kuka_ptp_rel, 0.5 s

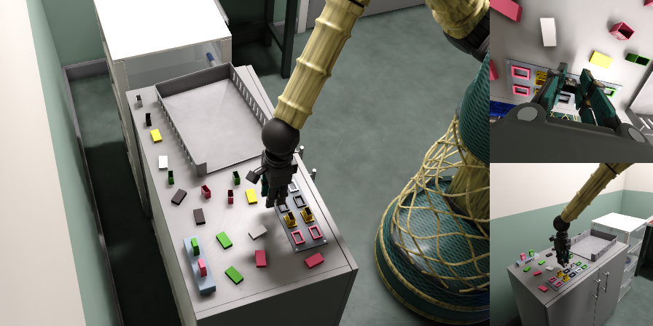R joints 139 10 6 100 -18 -40 35, 771 -251 68, 1 -1 -100, -39 -92 0, 25. Torso joints 533. Base. Camera 1398 350 1264, -41 -47 -78, -77 64 2

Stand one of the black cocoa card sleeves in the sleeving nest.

PTP_REL {A1 0.46, A2 -0.30, A3 0.17, A4 2.13, A5 -0.59, A6 1.57, A7 -0.66}
GRIP(23.2)
